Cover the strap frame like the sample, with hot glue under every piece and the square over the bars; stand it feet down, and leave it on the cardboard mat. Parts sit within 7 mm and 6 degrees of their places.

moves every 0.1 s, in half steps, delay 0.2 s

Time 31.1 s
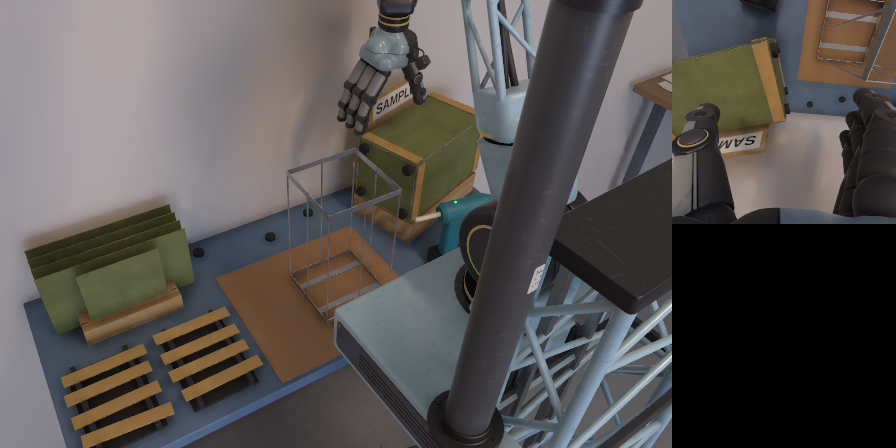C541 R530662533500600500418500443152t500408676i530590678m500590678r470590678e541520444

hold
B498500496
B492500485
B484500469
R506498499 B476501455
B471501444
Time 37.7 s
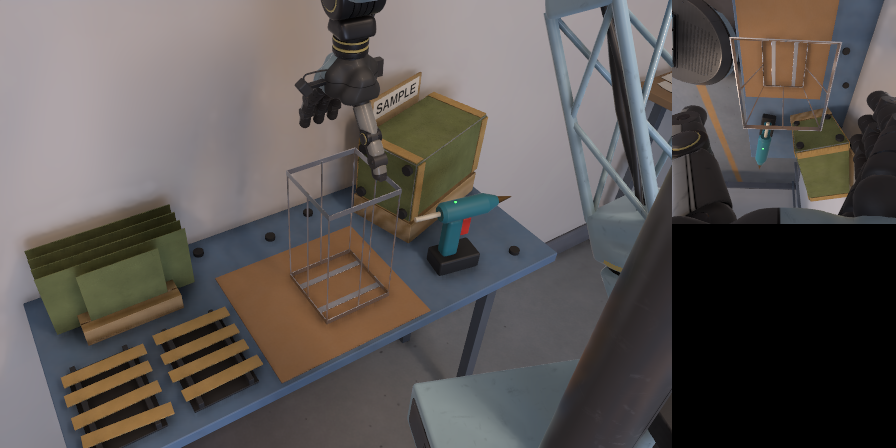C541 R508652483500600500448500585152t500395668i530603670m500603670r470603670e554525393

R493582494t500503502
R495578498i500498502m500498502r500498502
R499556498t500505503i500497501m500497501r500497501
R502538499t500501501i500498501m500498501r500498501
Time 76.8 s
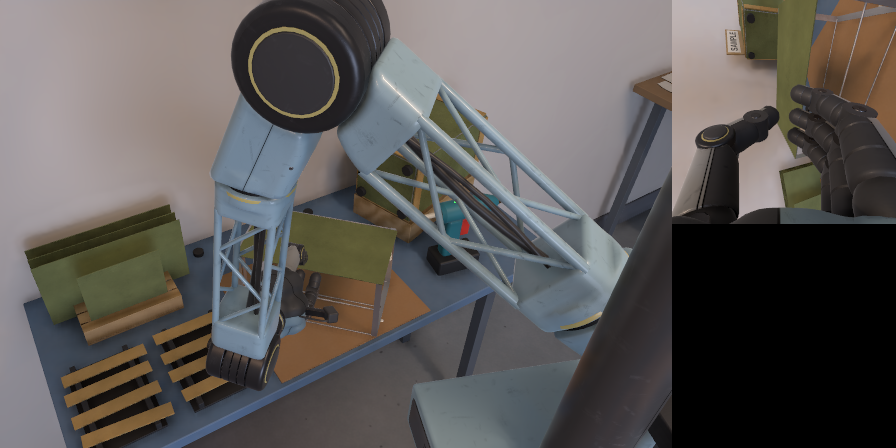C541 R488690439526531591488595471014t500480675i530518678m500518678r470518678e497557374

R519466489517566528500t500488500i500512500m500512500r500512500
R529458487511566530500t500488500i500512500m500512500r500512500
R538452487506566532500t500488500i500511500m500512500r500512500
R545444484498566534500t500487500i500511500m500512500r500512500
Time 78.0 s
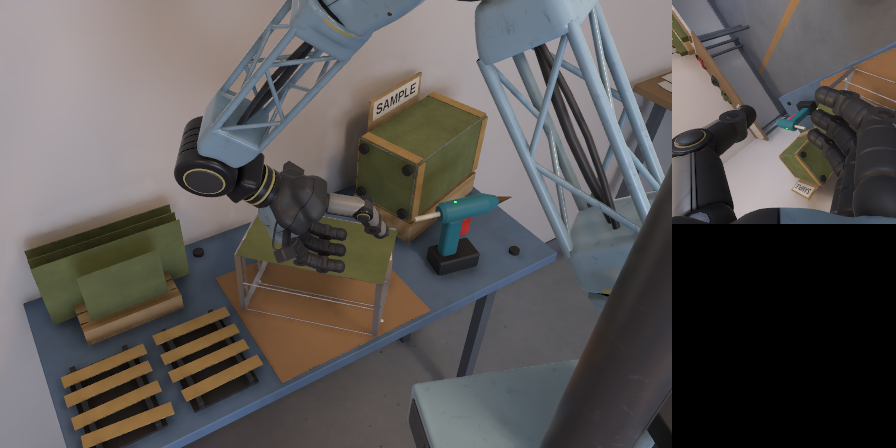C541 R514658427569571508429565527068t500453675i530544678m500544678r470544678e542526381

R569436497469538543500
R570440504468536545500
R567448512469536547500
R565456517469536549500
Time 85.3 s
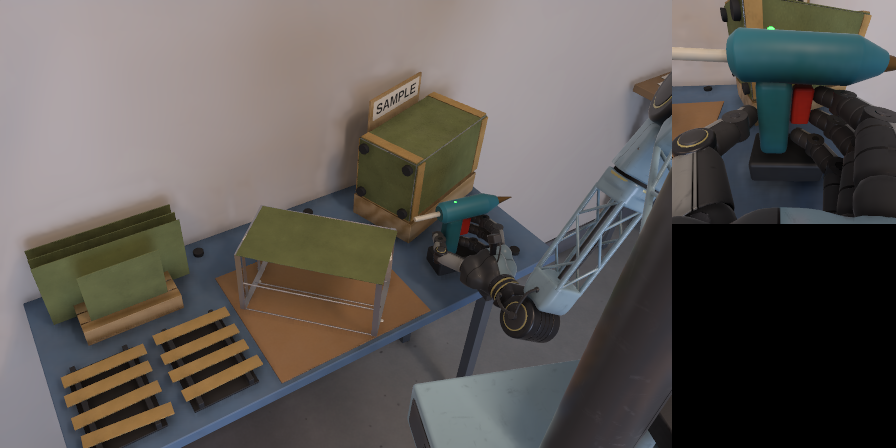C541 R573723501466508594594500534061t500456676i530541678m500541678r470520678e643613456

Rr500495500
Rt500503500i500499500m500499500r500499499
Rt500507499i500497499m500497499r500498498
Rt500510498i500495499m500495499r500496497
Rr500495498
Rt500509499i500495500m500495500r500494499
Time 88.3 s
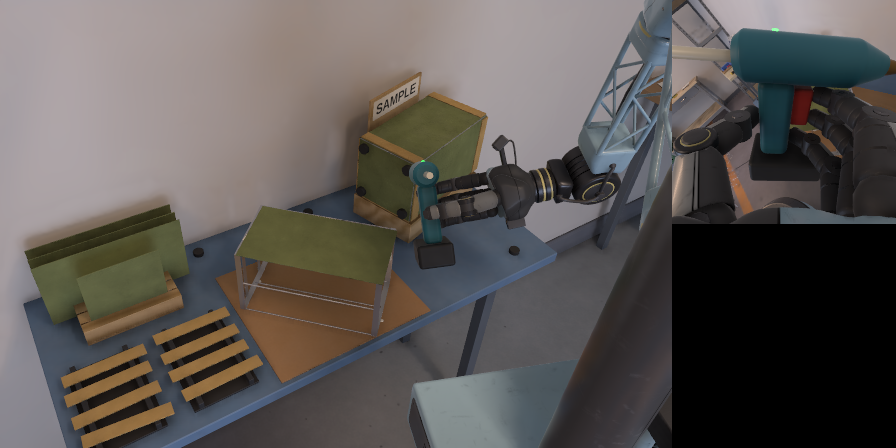C541 R543669461404526489508562578056t500460676i530539678m500539678r470516678e609543427

R379456504452502500500
R378468507454504501500
R376478508457508502500e445512514
R374488507458510504500e444522523
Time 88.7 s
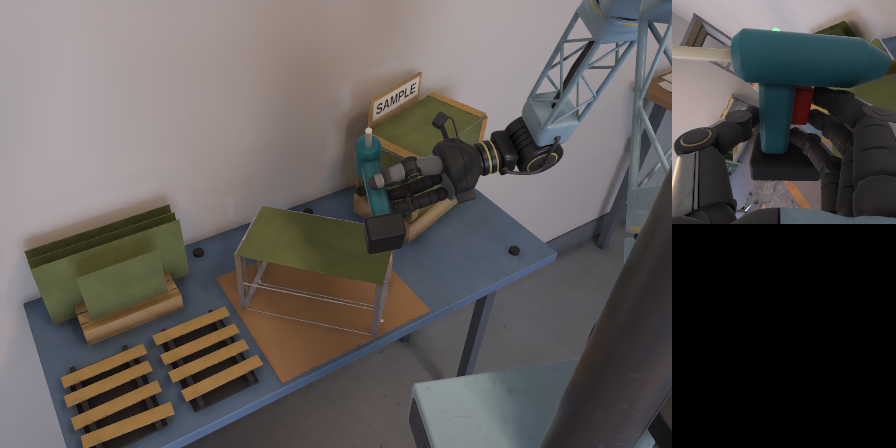C541 R517659461405521479508586550055t500460676i530539678m500539678r470517679e596540426

R373496505459512506500e448528530
R374506502461514507500e450536536
R377516501464516508500e452544539
R386524496466516507500e455550540
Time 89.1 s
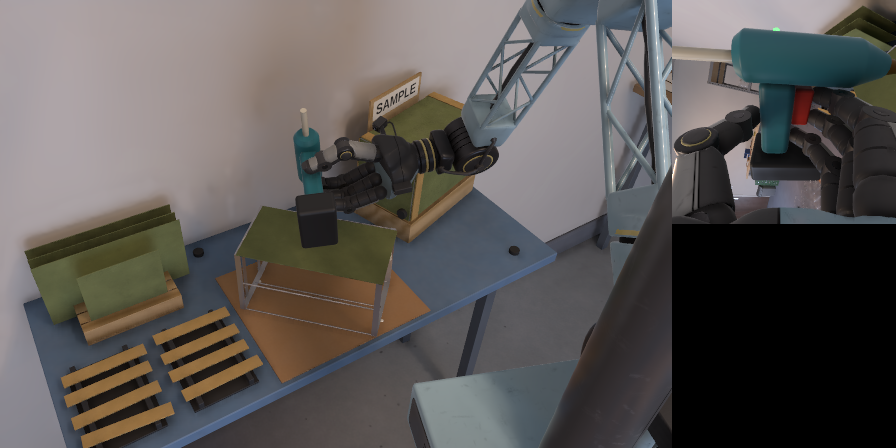C541 R492658462403513480508597525055t500461676i530539678m500539678r470517679e587544430

R400530492468516508500i500494499m500495499r500491497e458552539
R424532493473516508500e466552537
R448532493479514507500e475548533
R473522494487510506500
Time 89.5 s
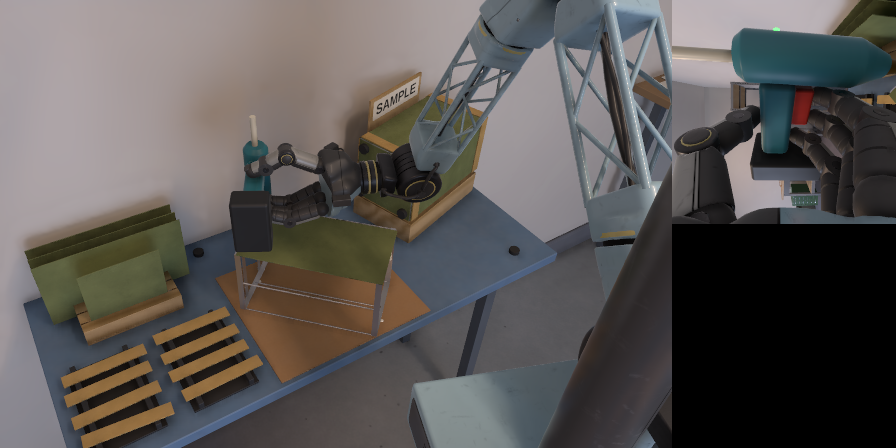C541 R467664461401503489503600497055t500461676i530539678m500539678r470517679e575557441

hold
R503500501
hold
hold
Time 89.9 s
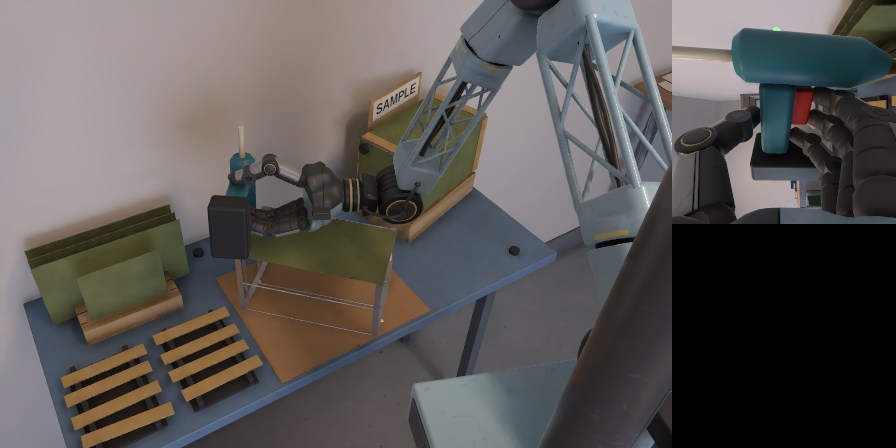C541 R463667460400500493501600491055t500461676i530539678m500539678r470517679e573561444

hold
hold
R504498498
hold
R502496499
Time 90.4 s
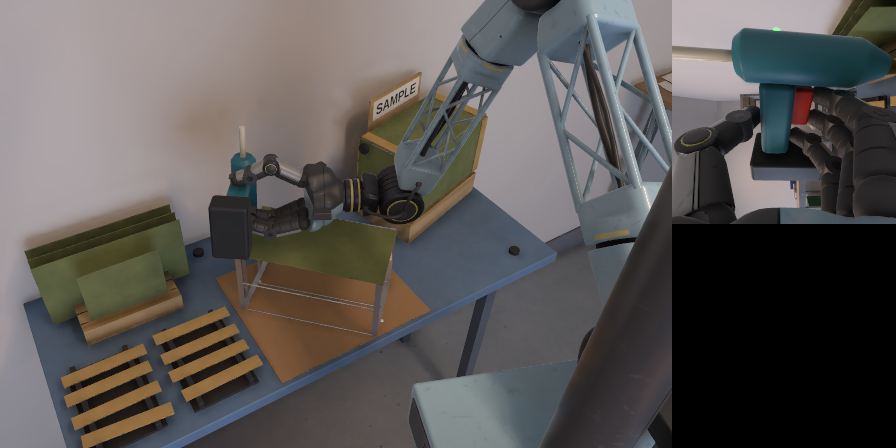C541 R463668460400500493501600492055t500461676i530539678m500539678r470517679e574561444

hold
hold
R504506500t500509498i500493498m500494498r500490496
R510514507t500518495i500488497m500489497r500485494
R513510525t500524493i500485497m500486497r500482493
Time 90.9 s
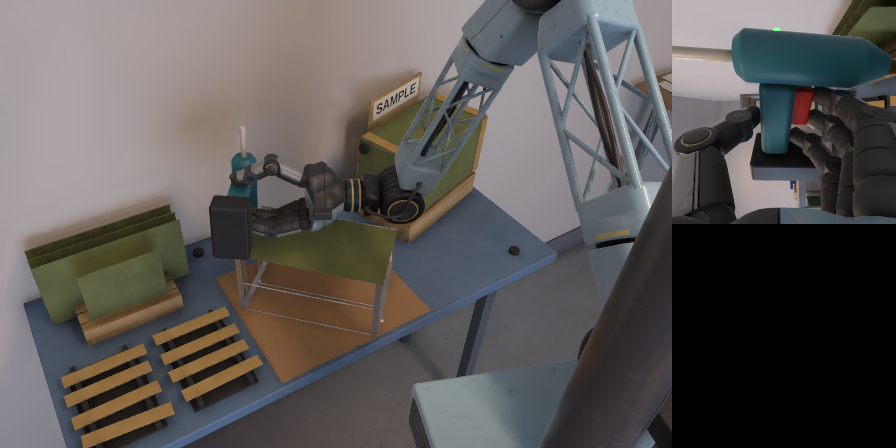C541 R464667460400500493501600492054t500461676i530539678m500539678r470517679e574561444

R513500543
R511496550t500524493i500486498m500487498r500478492
R512498552m500489498r500477491
R514498551
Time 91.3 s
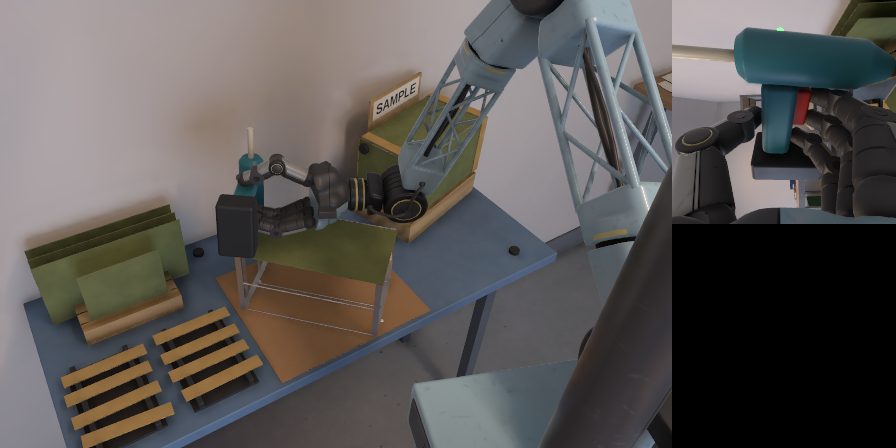C541 R466670467400500493501600492047t500464675i530535677m500534677r470518679e576564446

R513496549r500476490
R509496529
hold
R499496498
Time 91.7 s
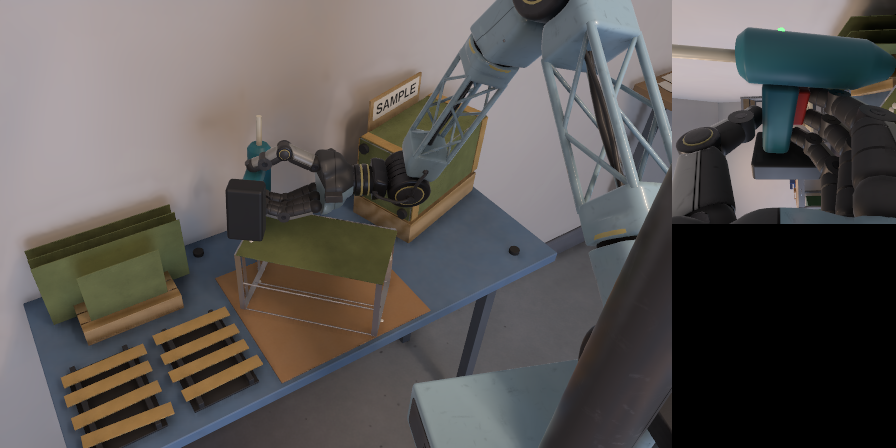C541 R469670477400500493501600492046t500464675i530534677m500533677r470518679e578566448

hold
R500498500
hold
R502496499t500518495i500492498m500493498r500483494
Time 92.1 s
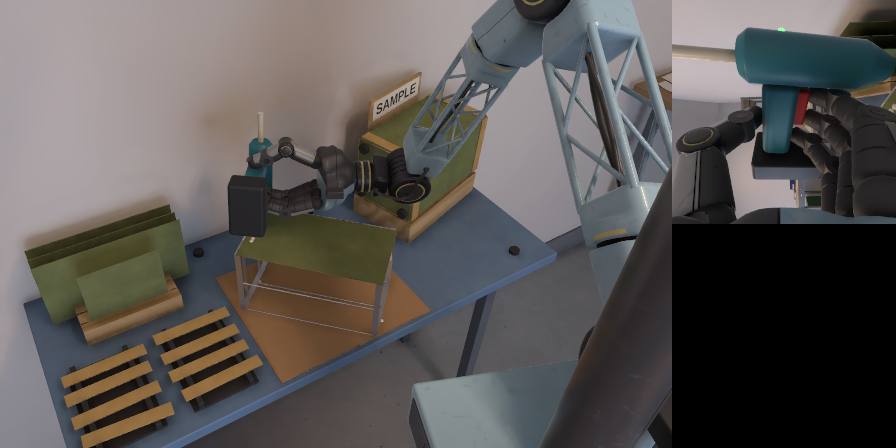C541 R469670477400500493501600492045t500464675i530534677m500533677r470518679e578566448

R502494499t500514497i500494499m500495499r500484495
R500486500t500512497i500495499m500496499r500485495
R500472500t500510498m500496499r500486495e495478485
R516460502507502497500t500509498i500494499
R545452506523506492500t500508499m500495499
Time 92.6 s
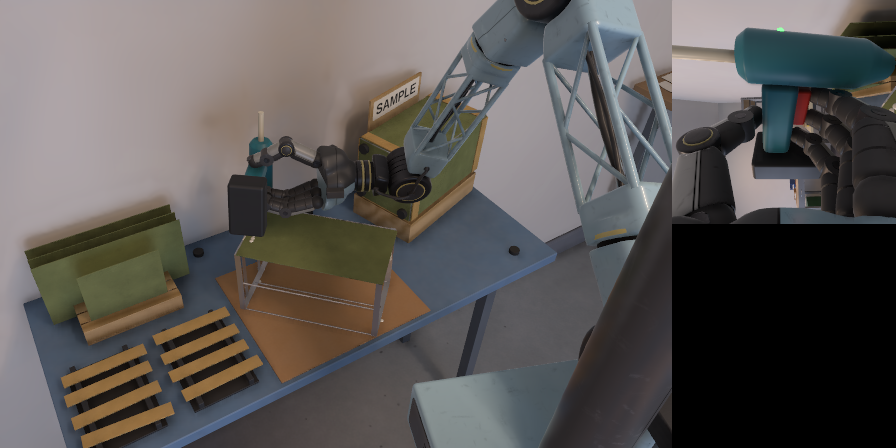C541 R469669478400500493501600492048t500464675i530536678m500535678r470519679e578565447

R581450514536506488500t500507499i500494499r500485495
R611452518542506486500m500495499
R634462520544506485500
R655472522550506484500i500494499e553442443
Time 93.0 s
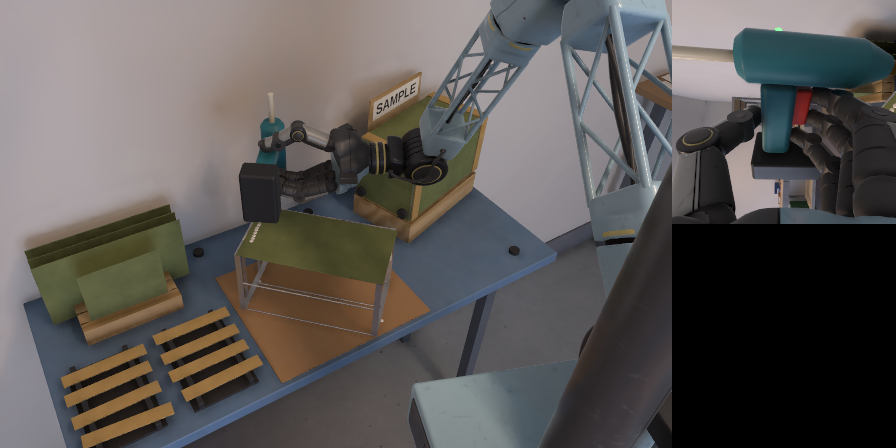C541 R478660479400506497506600507051t500462676i530537678m500537678r470518679e582553439

R666488524554506484500e554456454
R668506523556506483500m500496499r500487495e558476469
R667528521556510483500t500508498e562494487
R664546523557514485500e566512505
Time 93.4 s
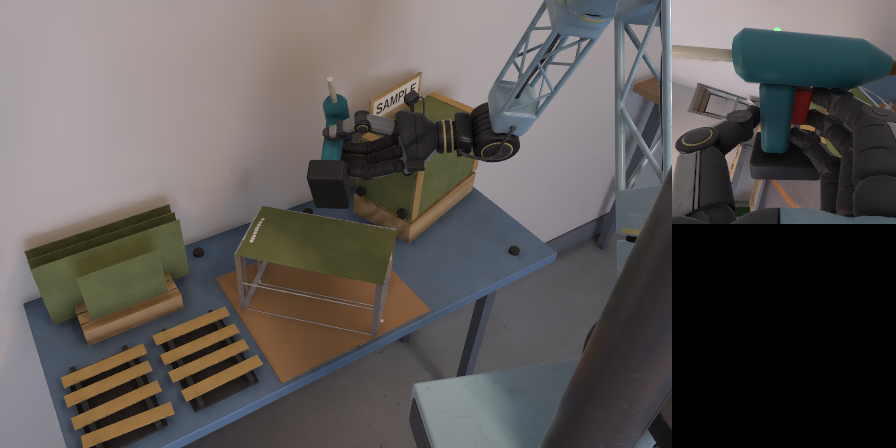C541 R510654484402518507519589542052t500461676i530537678m500537678r470517679e593540426

R650564520555518486500i500494499e567532522
R632576519552522488500e565546537
R614584519547526488500r500489496e554560550
R593590517543532487500e526572563
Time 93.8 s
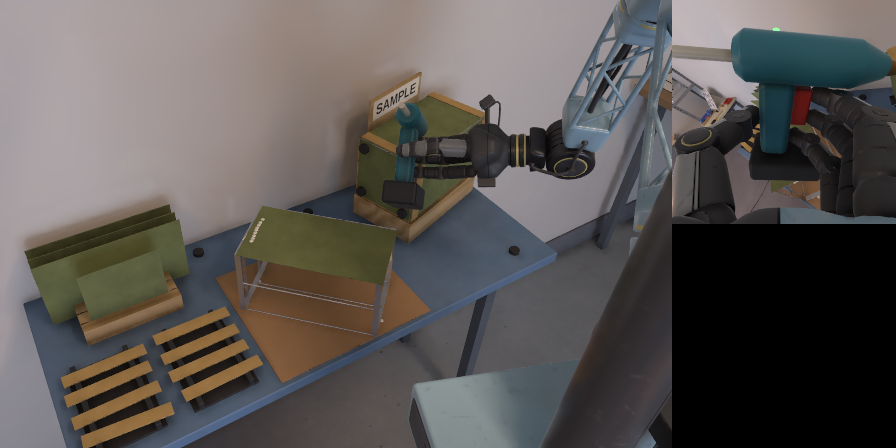C541 R548666490407522529536557573054t500460676i530538678m500537678r470516679e610544429

R578596517540538486500e522586569
R558596518535542486500e526594567
R544592515529544487500e524600564
R530588513525544487500e523604560
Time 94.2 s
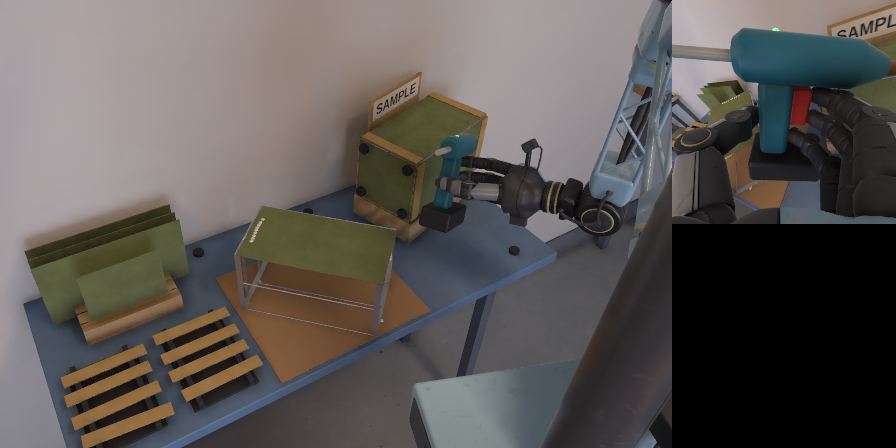C541 R567685495419516557559528576054t500460676i530538678m500537678r470515679e617562442

R515584513522548486500e523610556
R506582513518550485500e507616554
R498576510511546486500e491608548
R492568506508536488500e499598538
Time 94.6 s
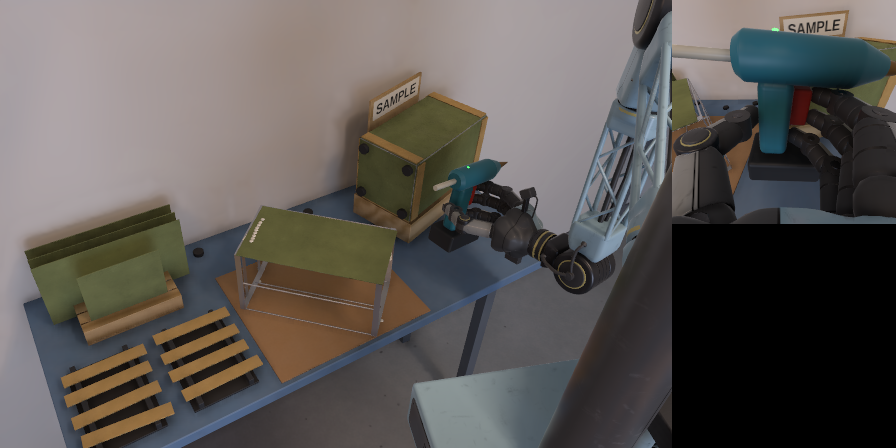C541 R574704499444510582583509555054t500459676i530538678m500537678r470515678e621585455

R493556503506522493500e530582522
R497546499t500511498i500495499r500492497e547570507
R499534498500502500500e536550501
R497528499t500510498m500497499r500493497e517530503
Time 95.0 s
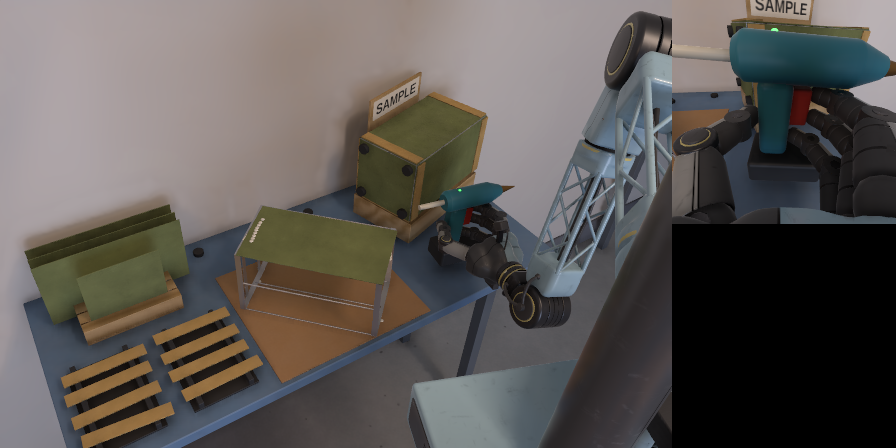C541 R573717501465508593593500535055t500459676i530537678m500537678r470514678e626603460

R497518499t500504500i500498500m500499500r500497499
R502508499t500499500i500501500m500501500r500501500
hold
R503504501t500501500i500501500r500501500
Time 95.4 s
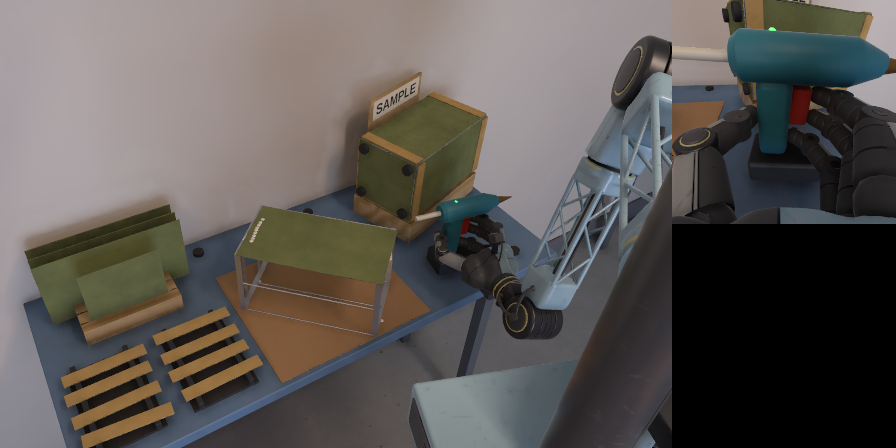C541 R573722501465508593594500535056t500458676i530538678m500537678r470515678e628607461

Rt500501500i500501500m500501500r500501500
R500502500t500499500i500502500m500502500r500503500
Rt500495500i500506500m500506500r500507500
Rt500491499i500509500m500509500r500513500
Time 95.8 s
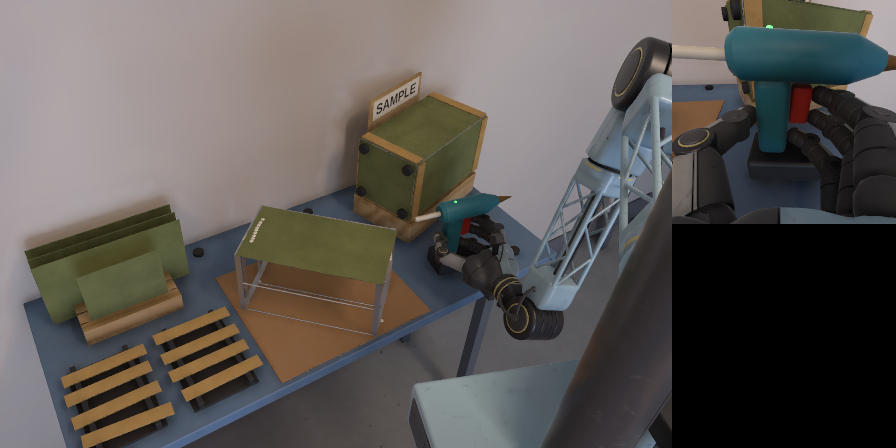C541 R573723501465508593593500535060t500456676i530540678m500539678r470516678e628608461

R500502500t500491499i500508500m500508500r500517500
R502504499t500495500r500516500
R504504494t500499500i500501500m500501500r500514500
R506502489t500502500i500499500m500499500r500513500
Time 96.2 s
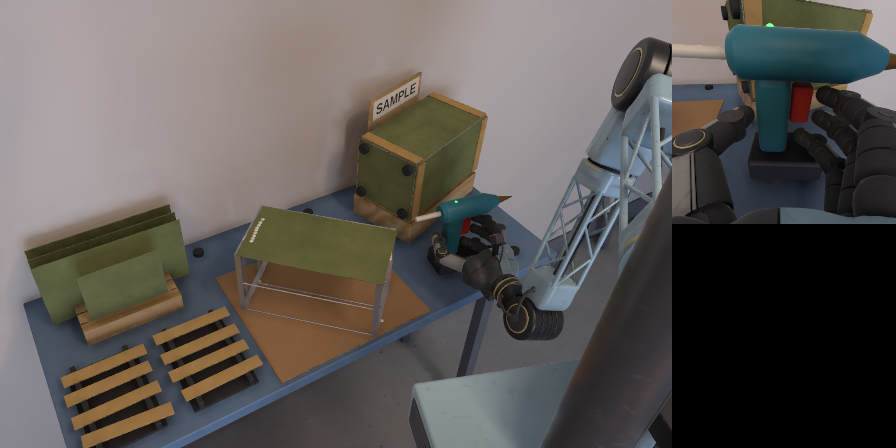C541 R573723501465509593594500535074t500449676i530547678m500547678r470527678e628608461

R511500471t500503500i500498500r500510500e537514490
R516498453t500503500e560524482
R526494431m500499500e554518484
R527490418t500501500r500498500
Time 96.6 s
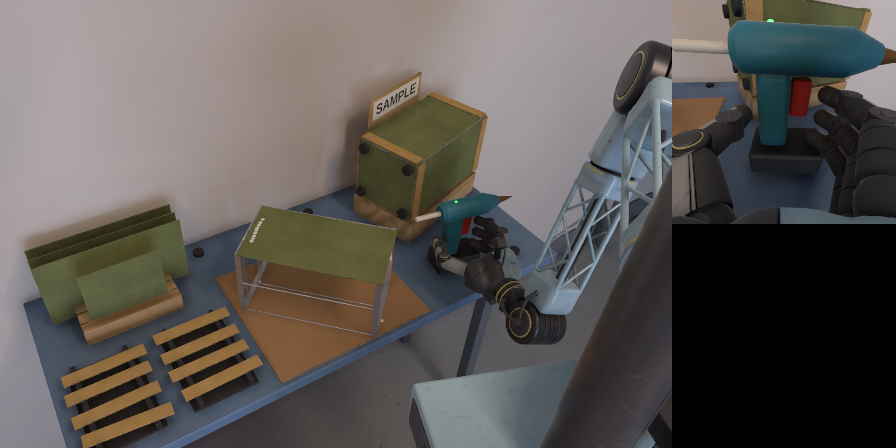C541 R575724496465509593594500535075t500449676i530547678m500547678r470544679e635611459

R515482436491492500500t500504500i500496500m500496500r500494500e535472480
R501472469480482500500t500507500i500492500m500492500r500491500e520416471
R495466485472476502500t500510500i500489500m500489500r500489500
R490466487470474501500t500512500i500488500m500488500r500489500
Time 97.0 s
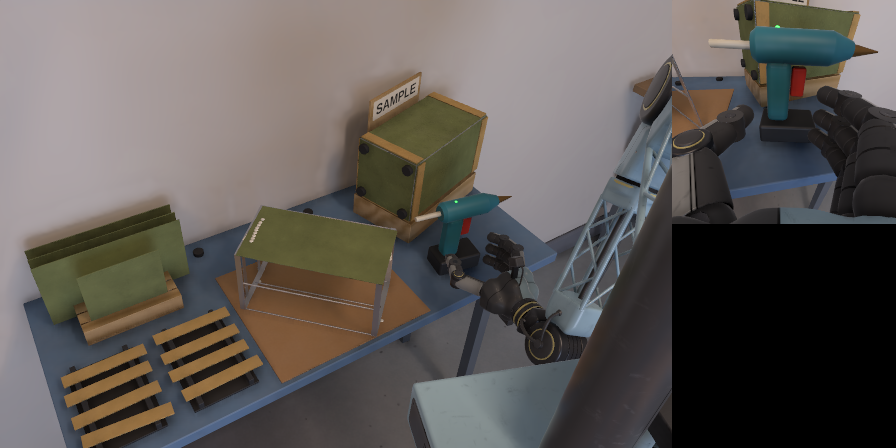C541 R579722483463512592593501537073t500451676i530546678m500546678r470544679e641610456

R488464488471476498500t500512500i500489500m500489500r500494500
R480458485473474494500t500505500i500495500m500495500r500495500
R472454482475474494500t500505500i500496500m500496500
R468454482476474495500i500499500m500499500
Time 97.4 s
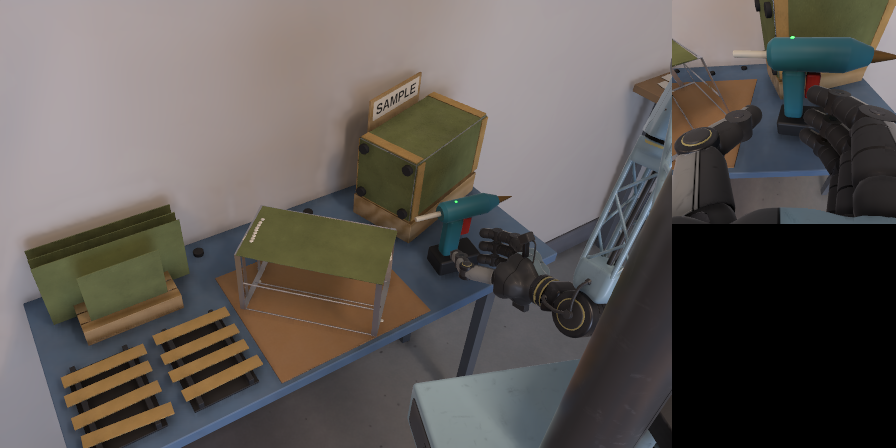C541 R577715480448529580585510551048t500462676i530533678m500534678r470532679e638585449

R465454481476474495500t500506499i500497499m500497499r500497499
R455448479477470493500t500503500i500499500m500499500r500500499
R443442475480468489500
R436442474480468489500r500501500
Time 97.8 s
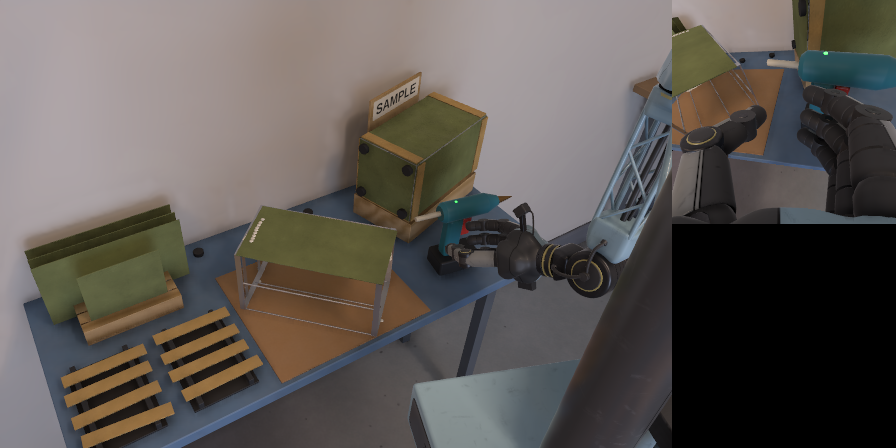C541 R569705474434546560573518566039t500468676i530529678m500530678r470529678e626555434

R428440471479466488500
R411436468480460485500
R394434465483458481500
R388444465485458481500
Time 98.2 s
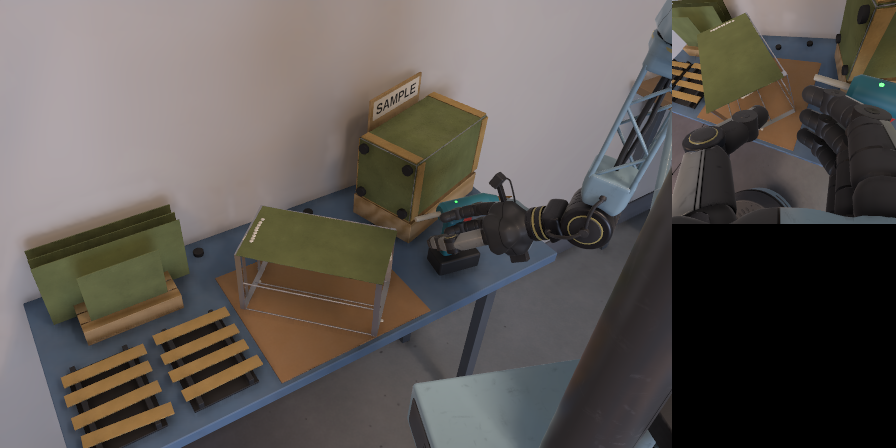C541 R557694468428557539560523577038t500469676i530529678m500530678r470529678e615540423

R385452464487460482500
R386460466492462482500
R391470468494466481500
R396480468494470483500
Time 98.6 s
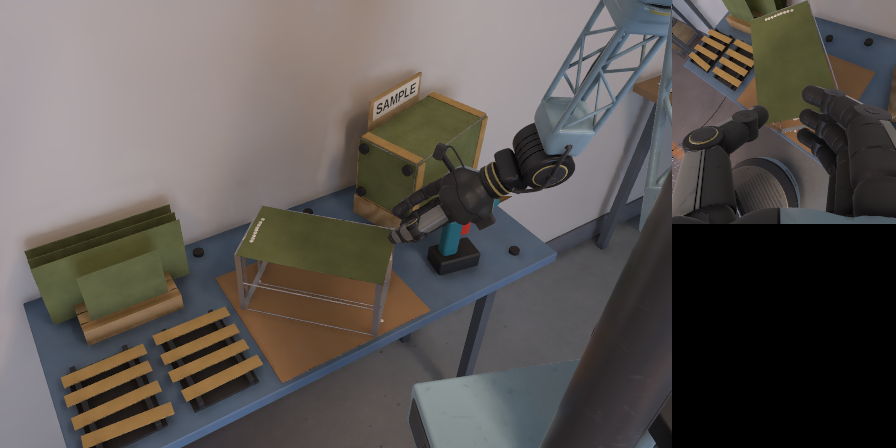C541 R531681459430571507535526590038t500469676i530529678m500530678r470530678e594526407

R397486467494472483500
R391494464496470482500e451506503
R383500459500468480500e460516518
R380510458501468478500e452522530
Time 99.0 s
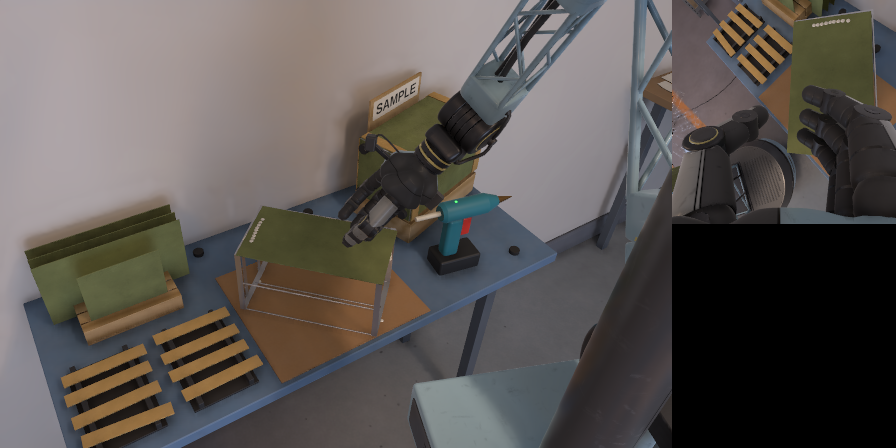C541 R508677451441580490518525595038t500469676i530529678m500530678r470530678e581525404

R377518452501470478500e437530535
R378528448502470479500e425540538
R379536445504470479500e415548541
R379542441505470478500e407558542
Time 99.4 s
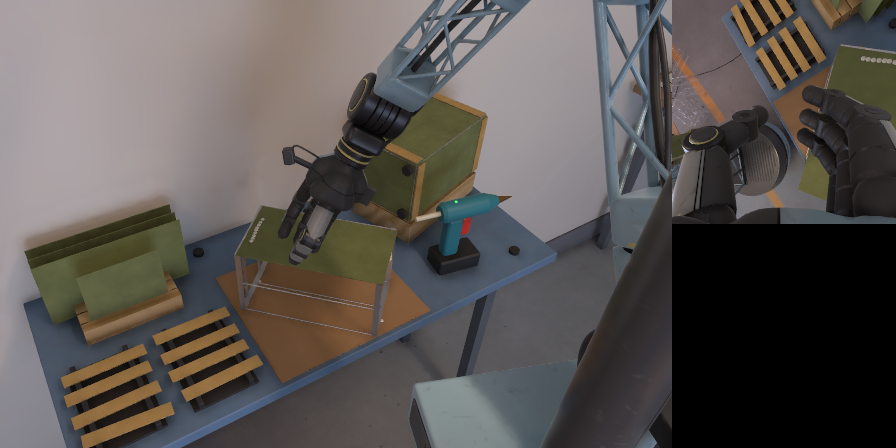C541 R482680441459588478499524597038t500469676i530529678m500530678r470530678e567532411

R379552436505472478500e400566541
R384560434508474479500e396576538
R395562433510476482500e401580534
R409560436509480485500e404574517
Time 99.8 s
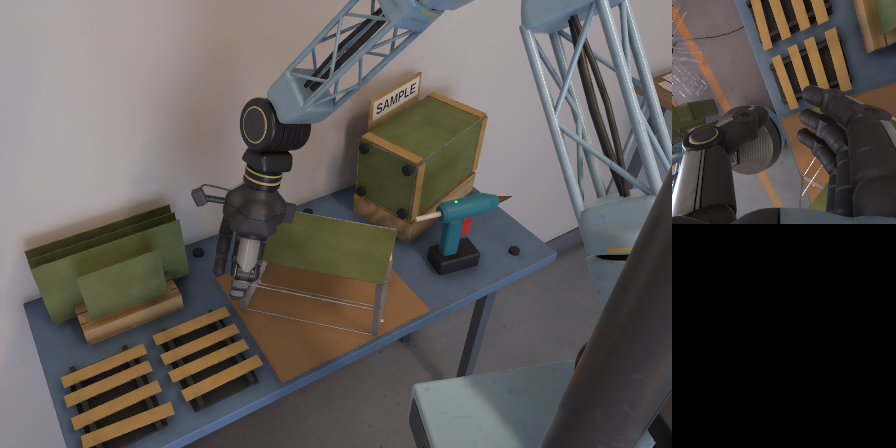C541 R459689429477594474483523596038t500469676i530529678m500530678r470530678e551542418

R420558440508482488500e399562491
R423560436510482489500e393556467
R423564432511482491500
R427568430514482492500
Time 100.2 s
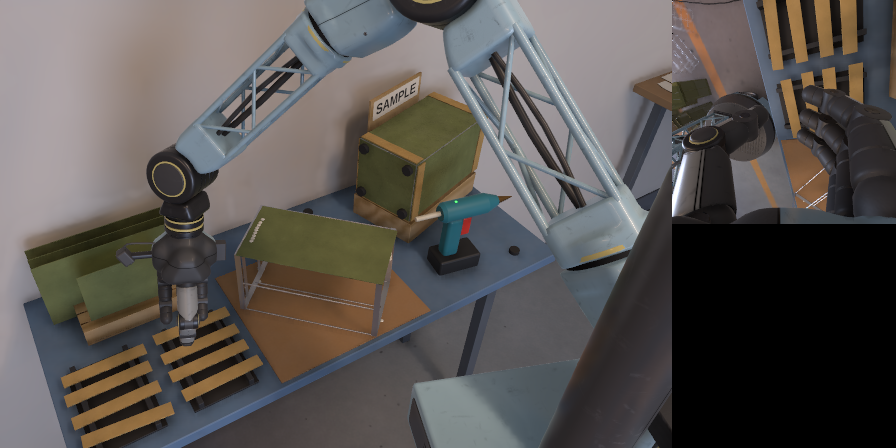C541 R439702415494597476470521593038t500469676i530529678m500530678r470530678e530558422

R434568431515482493500
R439568429516480497500
R450560439522480505500
R465550452525480511500
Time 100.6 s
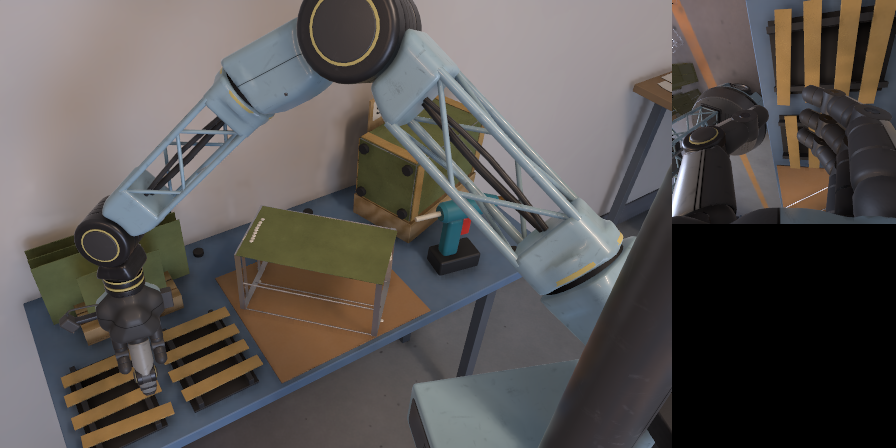C541 R421719398504599486457514589038t500469676i530529678m500530678r470530678e502574407

R485526472518488510500
R499508492507496506500
hold
hold
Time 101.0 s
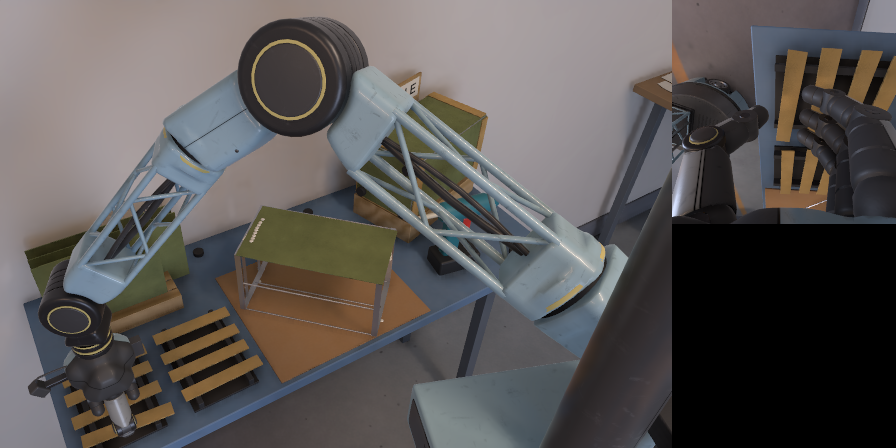C541 R415728390501600499447501585038t500469676i530529678m500530678r470530678e494575396

R499524498500510500500
R498548495500518500500
R500548496500514500500
R502530499t500501500i500499500m500499500r500499500
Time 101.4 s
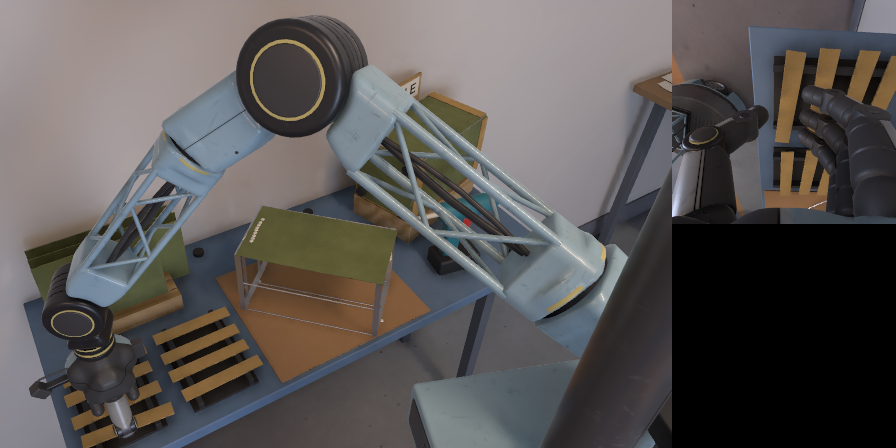C541 R415729390500600500449500586038t500469676i530529678m500530678r470530678e493575395

R504518498
R501514497t500502500i500498500
R501510497t500505500i500499500r500501500
R502504499t500505500r500501500e501504506
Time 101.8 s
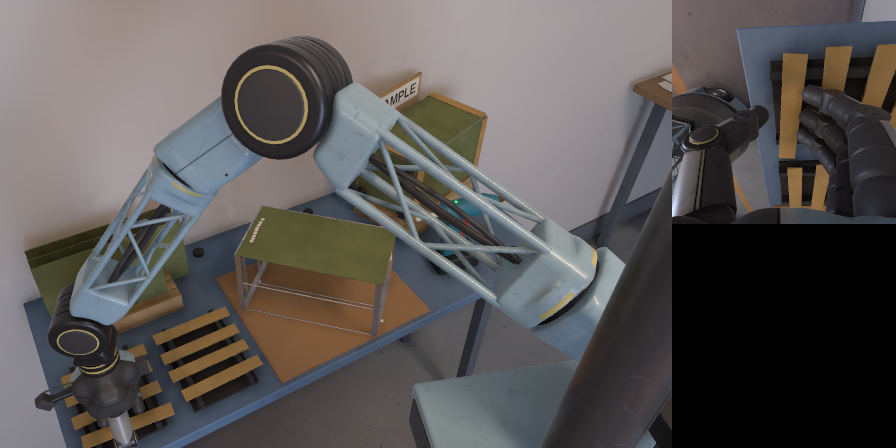C541 R415737389500600500455500589037t500469676i530529678m500529678r470529678e490580394

Rt500505500i500501500
Rt500505500
R500500500t500505500
R500500500t500505500
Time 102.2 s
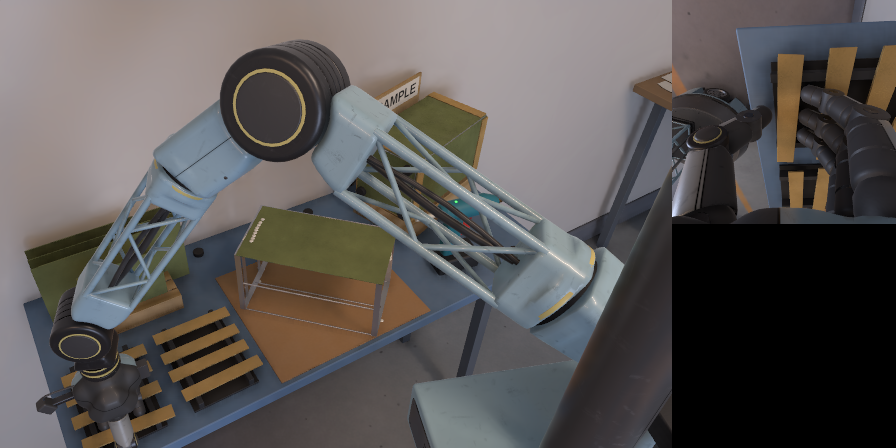C541 R415739389500600500455500589031t500474676i530528678m500529678r470530678e490581395

Rt500505500
Rt500505500
Rt500505500
R500496500t500505500
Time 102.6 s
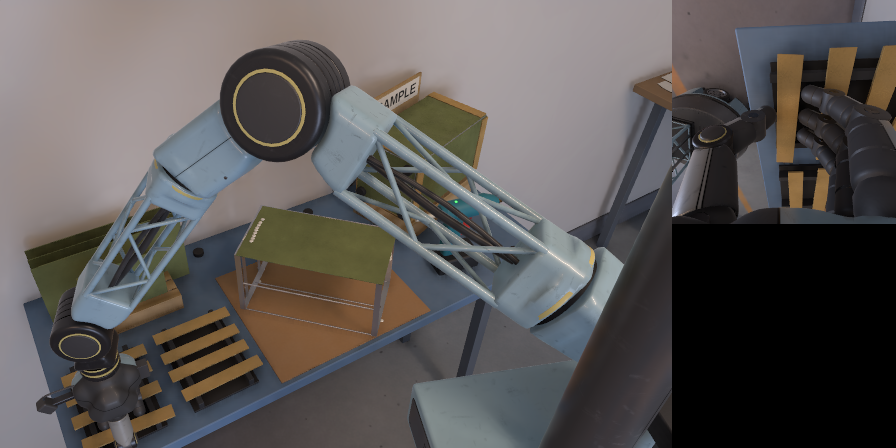C541 R415739389500600500455500589027t500479676i530529678m500529678r470530678e490581395

R500478500t500501499i500499500m500499500r500499500
R504458500503498501500t500503498i500496499m500496499r500497500
R517448503518494510500t500506497i500495499m500495499r500496499e519438465
R531448506533490516500e519416426
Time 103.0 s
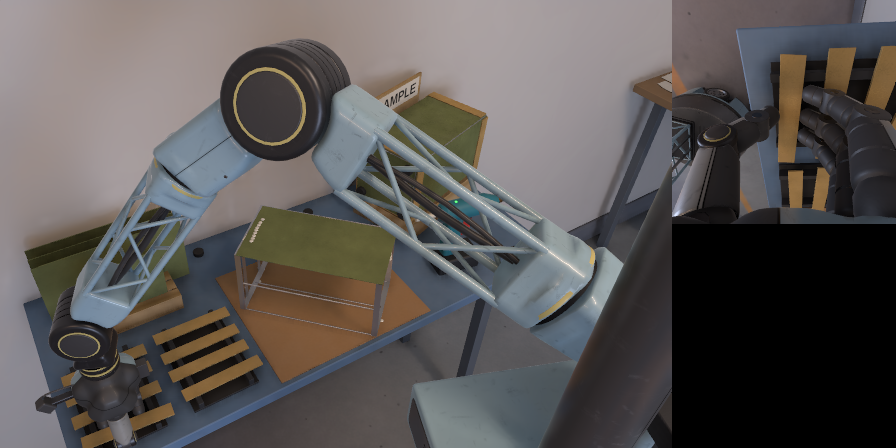C541 R415737389500600500455500589024t500482676i530529678m500529678r470530678e490580395

R546444510540486515500t500507497i500496499m500495499r500496499e517410398
R564438520541484508500e524416402
R578434531541482499500m500496499e529424408
R589418546541478484500t500506498
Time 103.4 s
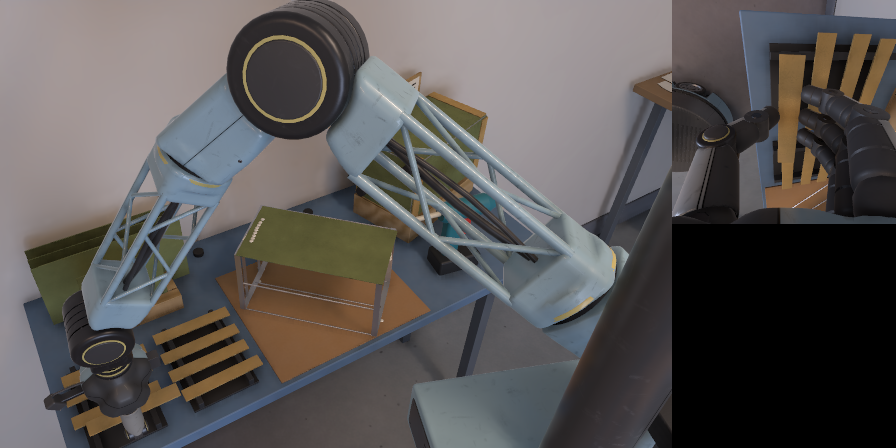C541 R422724391489597522449475582022t500483675i530528678m500528678r470529678e496559376

R594398558539474469500
R586390573529476463500
R571392584520478458500
R554404594511480456500
